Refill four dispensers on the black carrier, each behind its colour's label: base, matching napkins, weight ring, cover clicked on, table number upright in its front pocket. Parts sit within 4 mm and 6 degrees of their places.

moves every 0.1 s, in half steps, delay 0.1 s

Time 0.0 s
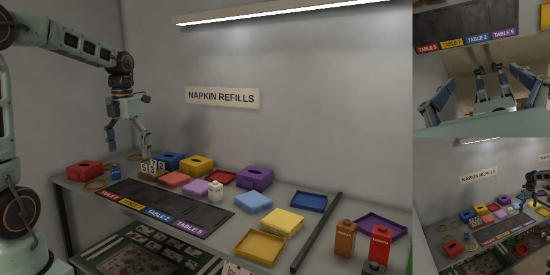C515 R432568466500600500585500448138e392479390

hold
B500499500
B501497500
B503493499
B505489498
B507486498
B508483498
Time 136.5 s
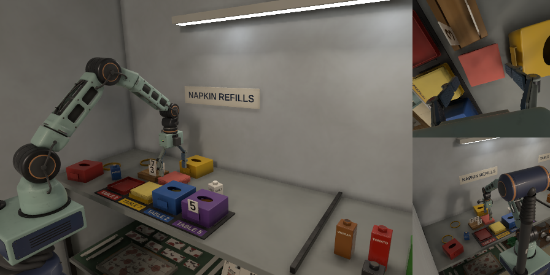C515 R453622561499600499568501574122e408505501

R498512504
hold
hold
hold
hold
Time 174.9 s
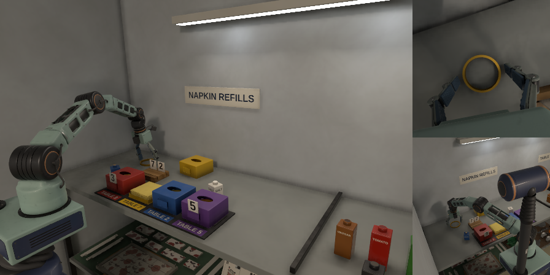C515 R409633631512598517581500441120e377538539

hold
hold
hold
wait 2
R501500499500500500496
hold
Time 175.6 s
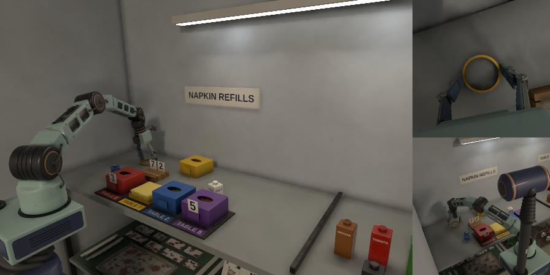C515 R409633631512598517581500441098e377538539

hold
hold
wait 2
R500484500
R502464493
R506444473
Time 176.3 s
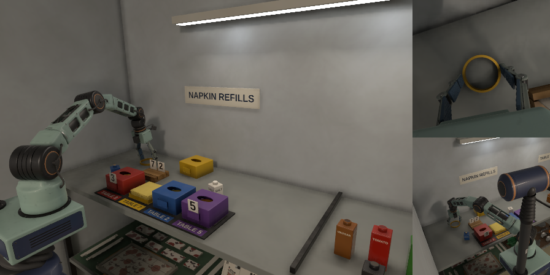C515 R409631631512598517581500441098e377537538

R509434450
R513432427
R516440413
R518452403
R519464401
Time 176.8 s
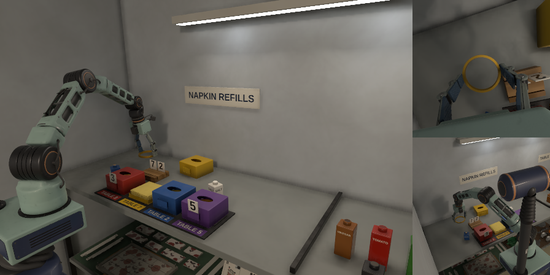C515 R413614613512598518581501441098e376516526

R520482396
R520494394e497444439
R520500394
R521500391
R521500391
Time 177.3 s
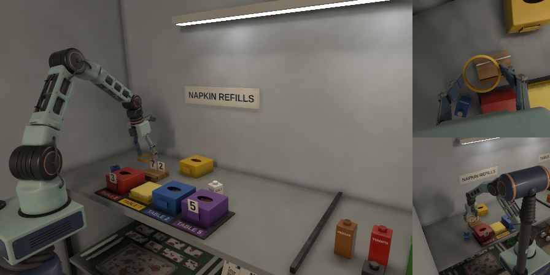C515 R418611585512598518581501441098e375497508

R520500394
R520500394
R520500394
R520500394
R520502394
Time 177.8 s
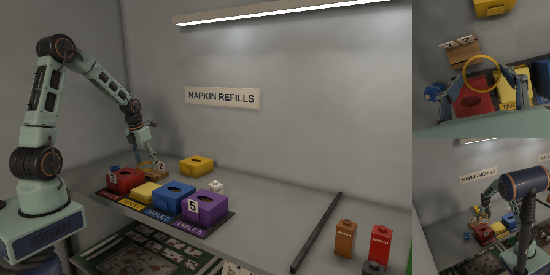C515 R424611555512598518581501441098e376487490

R520506396
R518512403
R514526426
R510538448
R506538471
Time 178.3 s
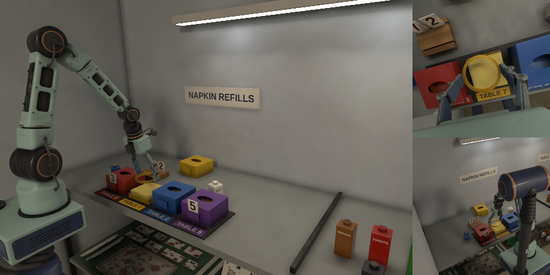C515 R429615531512598518580501441098e377483476

R502530487
hold
R500504500
hold
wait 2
R501506501
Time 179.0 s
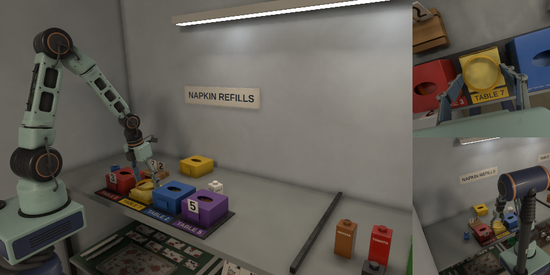C515 R430620528512598517580500441098e380484479

R504514502
R504516502
R501512501
R500506500
hold
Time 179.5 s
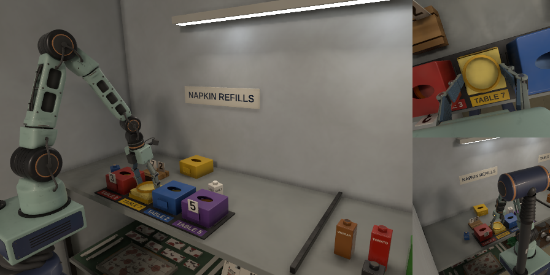C515 R430623529512598517580500441098e382485481

hold
R500500500500500500511
hold
hold
hold
hold
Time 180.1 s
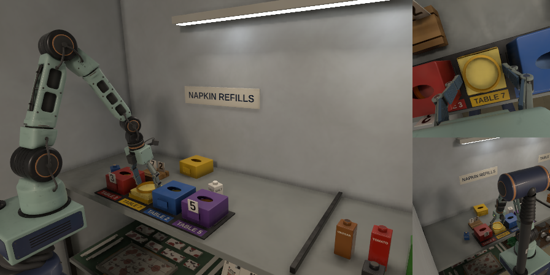C515 R430623529512598517580500441109e382485481

hold
R500484500
R503470503
R512460516
R524462533500502500528
R539474553
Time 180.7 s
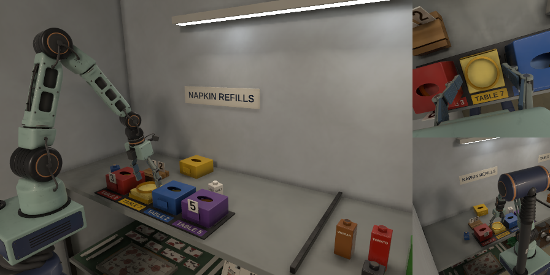C515 R431618530512598517580500441110e380484479

R554488570500504500500
R560496580500506500500
R563496583500504500500
R563496583500504500500
R562496582501504499500e527542564
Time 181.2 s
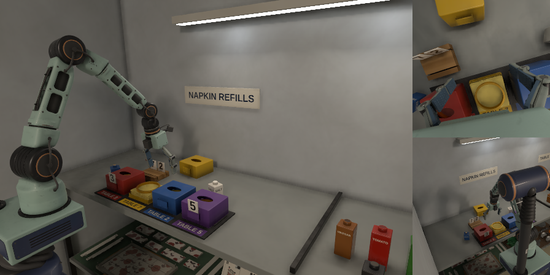C515 R445614549512598516578500438138e386490491

R560496583501504499500
R563494586501504499500
R566496583501506499500
R563496583
R560496583501504499500
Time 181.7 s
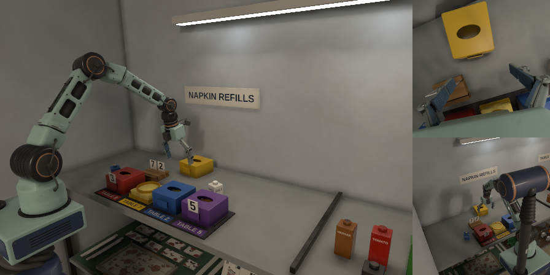C515 R462613571513598515575500434138e396503508

R560496580501504499500
R553506568503504497500
R538516552503504497500
R524520533
R513520515
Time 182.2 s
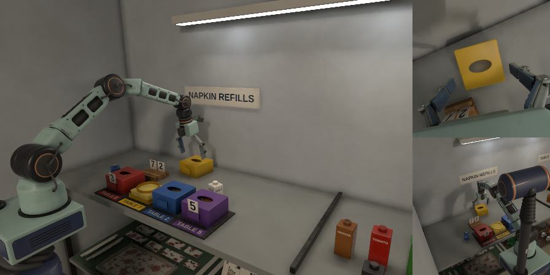C515 R476614590513598514573500432138e406523520

R505510506
hold
hold
hold
hold
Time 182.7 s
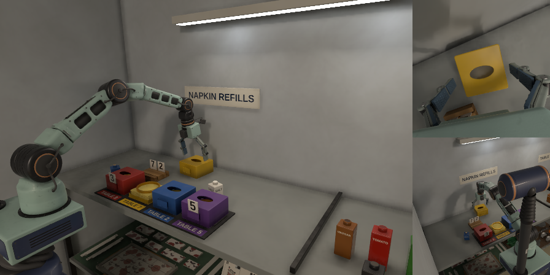C515 R477617592514598515573500431138e408526521

R503508503
R504518504500498500500
R503532503
R501536501
R500530500
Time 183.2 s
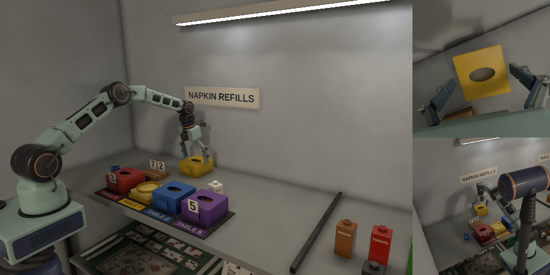C515 R478621593514598515573500432138e409528522

R500518500
R499508499
hold
R500500500
R500500500500500500482
hold
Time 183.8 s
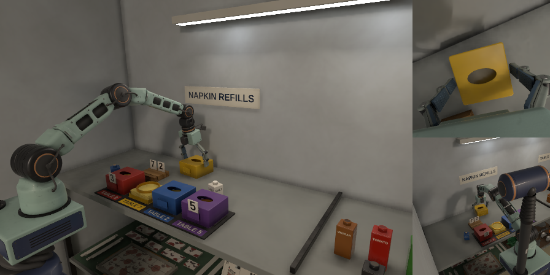C515 R478625593514598515573500432138e409530523

hold
hold
hold
hold
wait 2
R496484496
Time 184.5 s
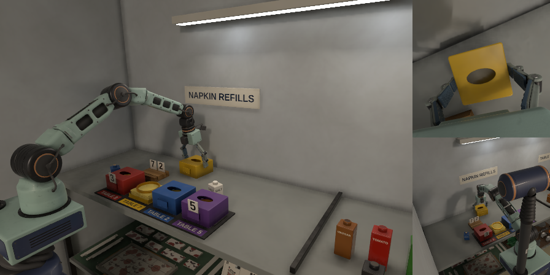C515 R478625593514598515573500432124e409530523

R491470487
R476460467501498499500
R459464445500496500500
R444468424
R437476414499496501500
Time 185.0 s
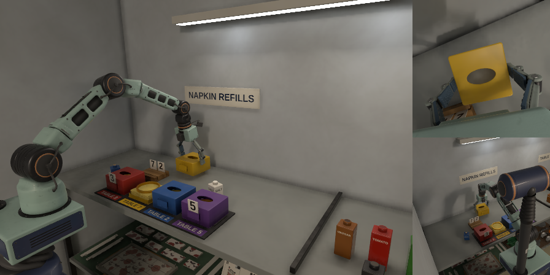C515 R473618586514598516574500433124e404518517

R433480410499494501500
R434480411
R433480410497496503500
R433480410497496503500
R432482408499494501500
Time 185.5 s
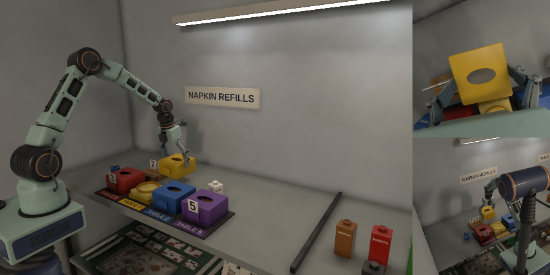C515 R455612562514598517577500436124e392496500

R433484410
R433486410497496503500
R437488414497496503500
R444496424499496501500
R453506438497496500500
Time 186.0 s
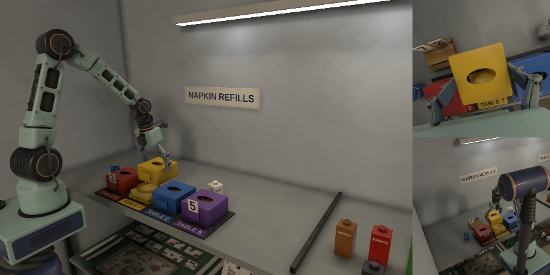C515 R437608538513598518580501439124e379484479

R470514460
R486518481
R496512493
hold
hold
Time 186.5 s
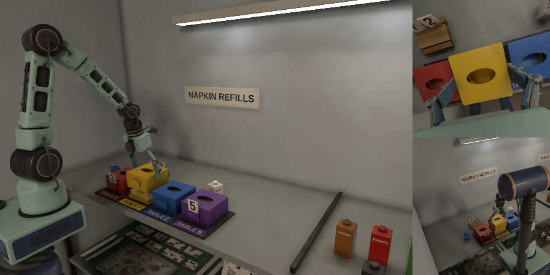C515 R430611528513598517581500441124e376481472

hold
hold
R499510501
R499520501
R499532501
R500536500
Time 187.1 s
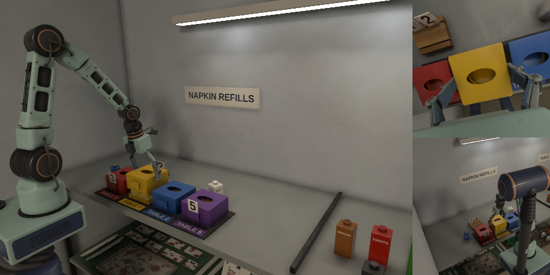C515 R430613528512598516581500441124e377482474

R500534500
R500528500
R500520500
R500514500e503506513
R499508499e501504510
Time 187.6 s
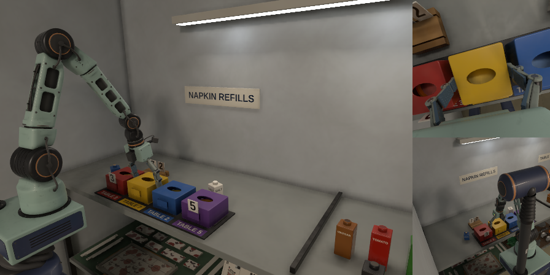C515 R430621529513598516581500441124e381484480

Re500500503
R500502500
hold
R500500500
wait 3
R500500500500500500510
hold
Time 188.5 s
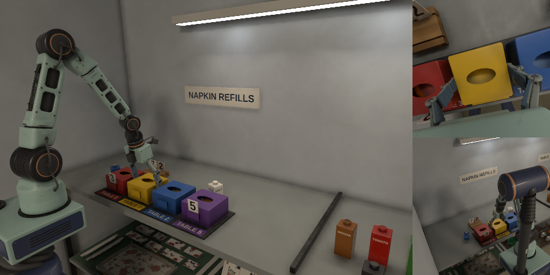C515 R430622528513598517581500441124e381484481

hold
hold
R500498500
R500480500
R500456500
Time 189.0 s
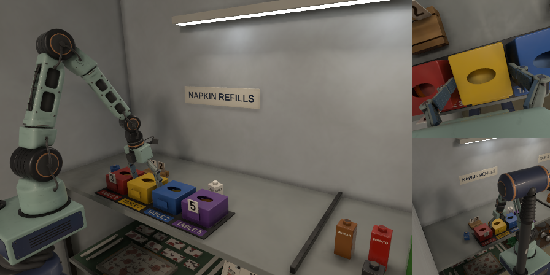C515 R430622528513598517581500441134e381484481

R504452504
R508466509
R506482510
hold
hold
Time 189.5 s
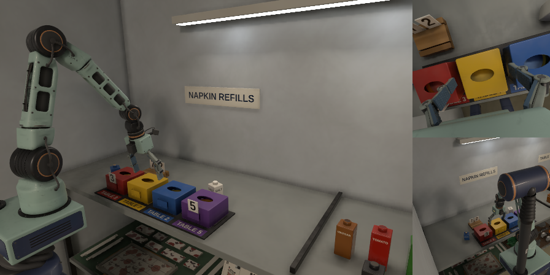C515 R431613530512598517581500441134e377482475

R501500501500498500460
R500500500500498500460
R500500500500500500460
R500500500500500500460
R500500500500500500470
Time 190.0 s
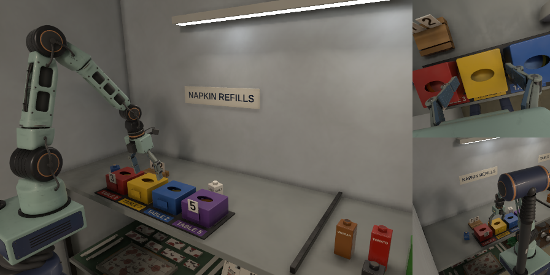C515 R431612530512598517581500441118e377482475

hold
hold
hold
R500502500
R500506500
R500512500
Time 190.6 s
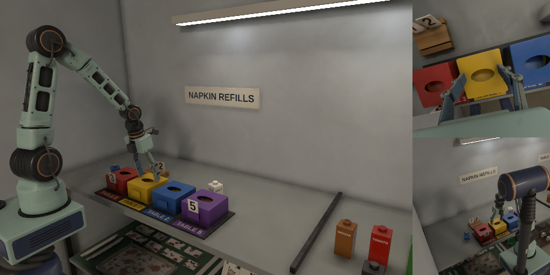C515 R431613530512598517581500441088e377482475

R500516500
R501516499
R501522499
R500528500
R500528500
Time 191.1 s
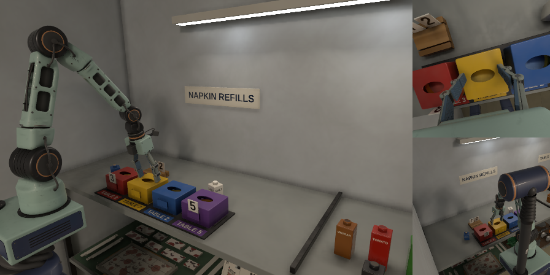C515 R431614530512598517581500441090e378483477

hold
hold
R499510499500500500510
R499492501499500501509
R498466510499492501500
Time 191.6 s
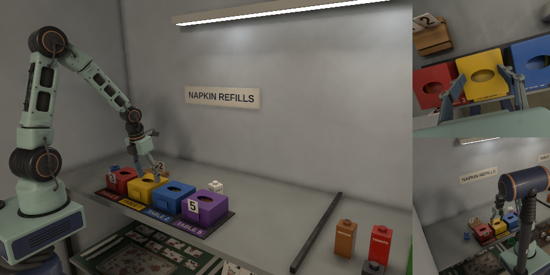C515 R431615530512598517581500441094e378483477

R497448527500480500460
R496458552496462501460
R491480575493446504460
R489494590491436502460
R489498596491430502460
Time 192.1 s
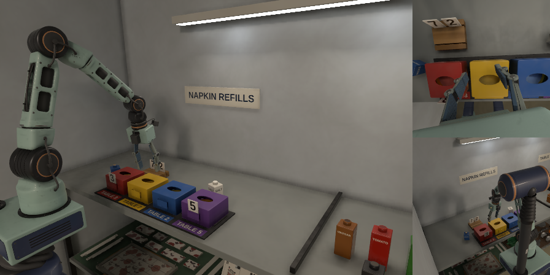C515 R430606541506599516594500465070e378483478

R487498600491428502469
R489500598492428500500
R489498593493430498500
R489498596495430497500
R490498594493432495500
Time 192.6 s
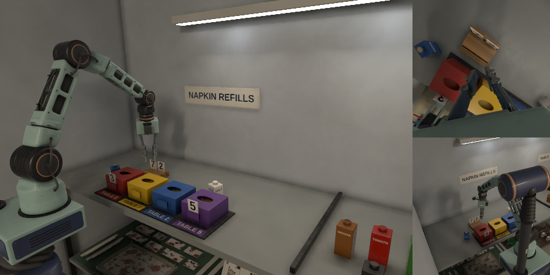C515 R426605567497600507595501531024e387493497

R489500593495432494500
R490508582496442496500
R492516563498454494500
R496522541499470496500
R499522520500486497500
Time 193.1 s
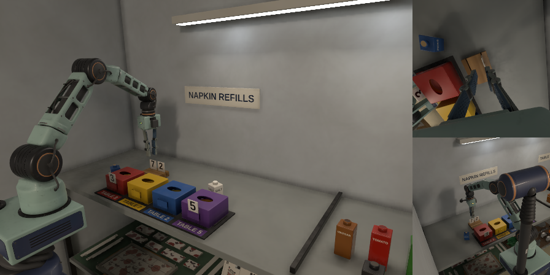C515 R423607589499600500563501578024e392506513

hold
R499504501
hold
hold
hold
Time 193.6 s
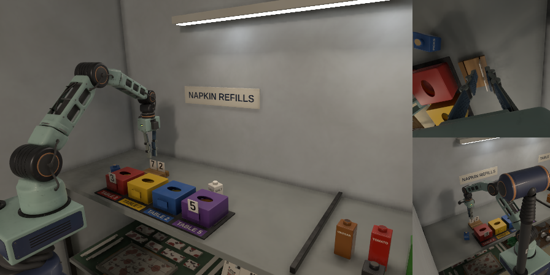C515 R423609592500600500558500582024e392508516

R501508499
R501520499
R501532499
R500536500
R500528500
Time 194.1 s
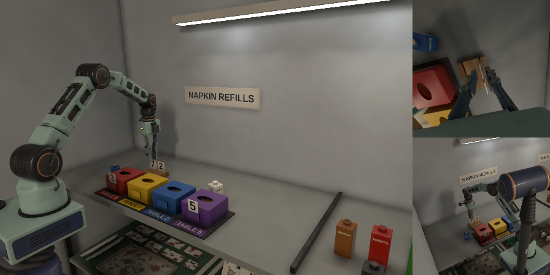C515 R423614592500600500558500581024e393510516

R500520500e497506505
Re496502504
hold
hold
R500500500501500501476
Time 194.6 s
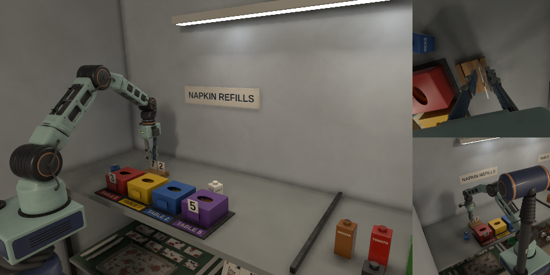C515 R423618592500600500558500581024e393511518

hold
hold
hold
hold
hold
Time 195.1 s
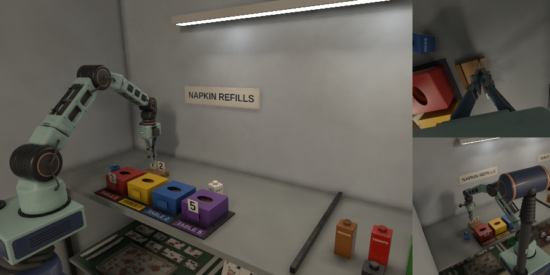C515 R423618592499600501558500581002e393511518

hold
hold
R500486500
R500466500
R500438500
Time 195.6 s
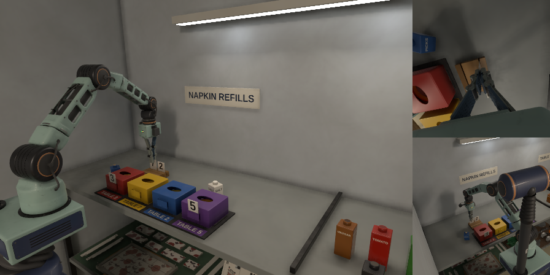C515 R423616592499600501558500581002e393510517

R502422496
R500424484
R498444467
R497466439
R495482416
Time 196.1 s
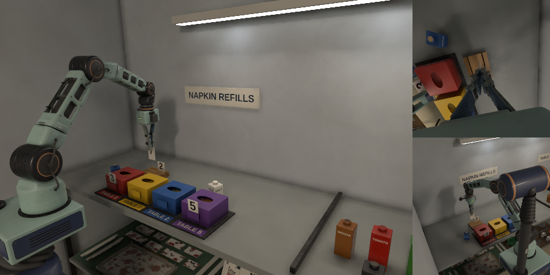C515 R423599587500600501558499581002e391503510

R494490403
R493492396497502500500
R493492396
R495492395
R495492395
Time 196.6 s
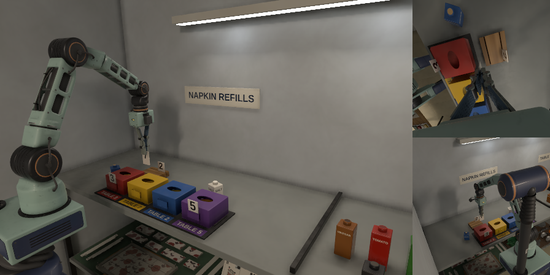C515 R422596560500600501559499581002e385489491

R495494395
R493494396
R495492395
R495492398
R494496403
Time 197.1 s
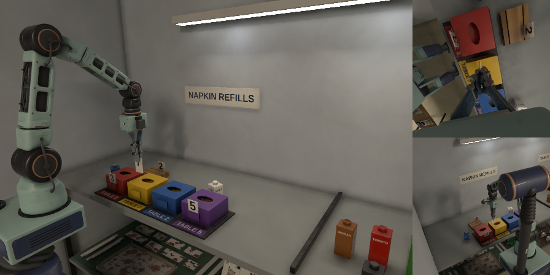C515 R420594531500600501559499581002e376481471

R495504419
R497518436
R498538462
R500552482
R500544494
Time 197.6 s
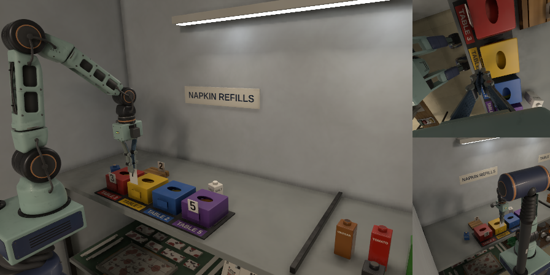C515 R419600514500600500559500581002e370479460

R500528500
R500514500
hold
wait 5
R500500503
R501500507
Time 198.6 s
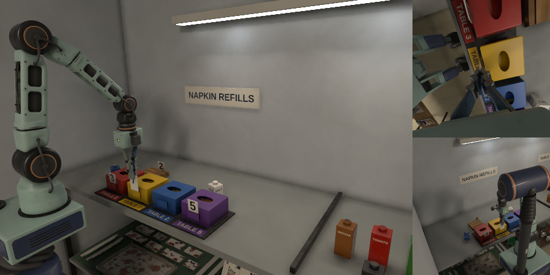C515 R419605514500600500559500581002e373480464

R502502511500502500500
R502504511
R502506509
R501506504
R501508501
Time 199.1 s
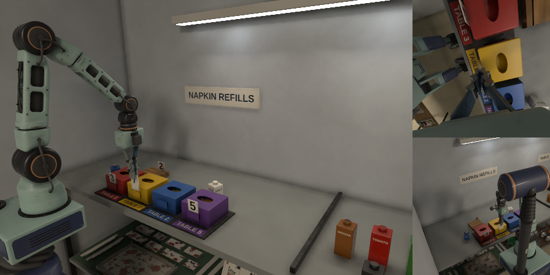C515 R420606516500600500560500580002e374480466

R500512500
R500512500
R500512500
R499512499
R499512499
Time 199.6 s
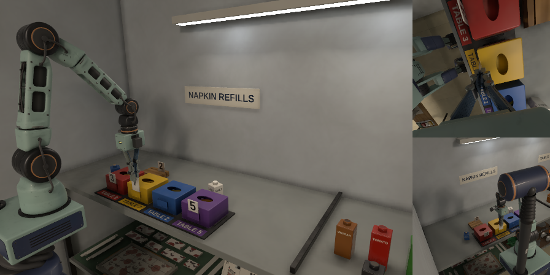C515 R420609516500600500560500580002e376480467

R500510500
R501510501
R500510500
R500508500
hold
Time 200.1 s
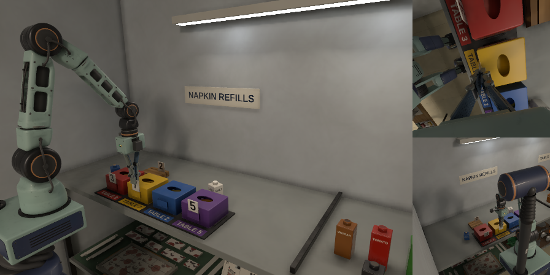C515 R420612516500600500560500580002e377481469

hold
hold
R501498499500500500510
hold
R500500500
hold
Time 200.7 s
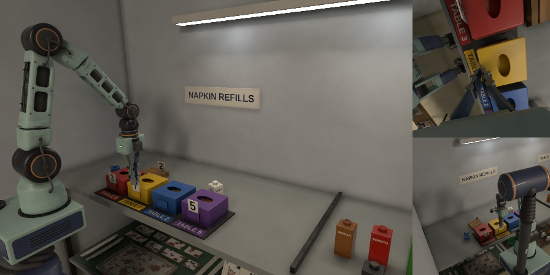C515 R420612516500600500560500580010e377481469

hold
hold
R500484500
R501466501
R503454513
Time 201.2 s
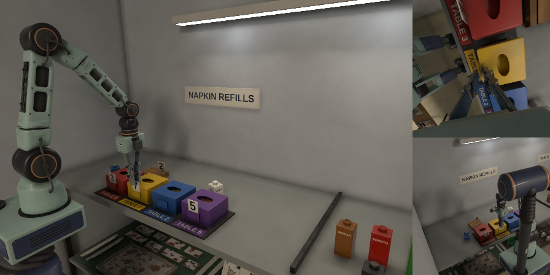C515 R420610516500600500560500580016e377481469

R505454530500500500508
R512472556
R518490580
R523502598
R522504603500498500500
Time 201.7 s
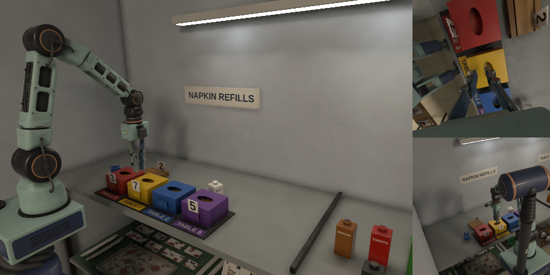C515 R423602530500600500560500580024e378481471

R523506608e534530577
R525506606
R524506605
R524504605
R522506603
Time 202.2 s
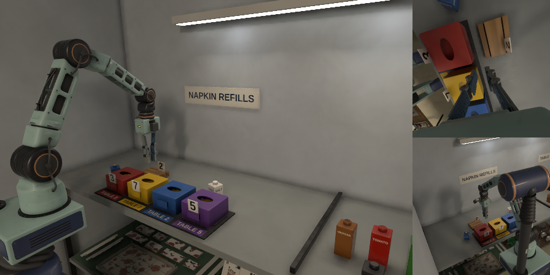C515 R429603559499600499559501581024e388490492

R522506603
R519514588501498499500
R514522567
R509526540
R506522519
